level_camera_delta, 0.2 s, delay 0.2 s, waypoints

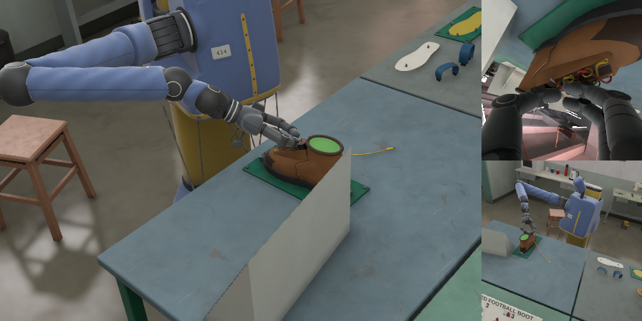R 61 985 1409, 85 52 -8, -9 30 95, 1, tips 0 -12 158, 15 11 160, -15 12 160. Base. Camera 1911, -5 59 80, 100 9 0

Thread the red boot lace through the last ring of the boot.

R500500500500500500507t500496501i500505500m500501500
